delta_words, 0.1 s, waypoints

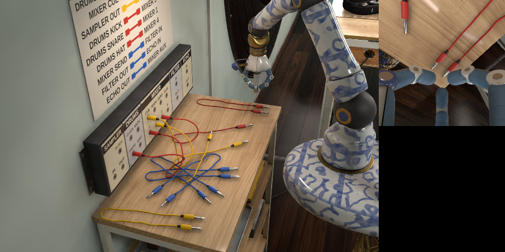R 217 789 1403, 0 100 0, 20 0 98, 20, tips 0 -18 132, 15 9 132, -16 9 132. Base. Camera 896, -3 56 83, 100 5 0

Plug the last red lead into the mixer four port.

R down 1 cw 1 open 1t500500501i500500500m499499500 B501500500
